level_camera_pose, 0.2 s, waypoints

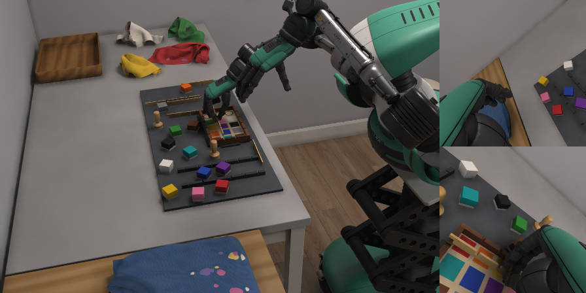R -43 863 1431, -5 100 0, -98 -5 -19, 0, tips 15 41 124, 24 53 126, 5 54 125, -10 43 56, -22 42 51. L 82 600 1110, 0 100 0, 97 0 24, 96, tips 15 12 123, 21 -106 124, 4 -106 125, -13 -107 122, -28 -104 102. Base. Camera 1721, -2 56 83, 100 4 0
R489716608495600500402495481000t500500500i500500500m500500500r500500500l500500500 L521650527500600500597500524096t500500500i500500500m500500500r500500500l500500500 B500500500

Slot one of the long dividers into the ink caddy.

R490716608494600499402494480000t503519492i498490496m500491495l501499500
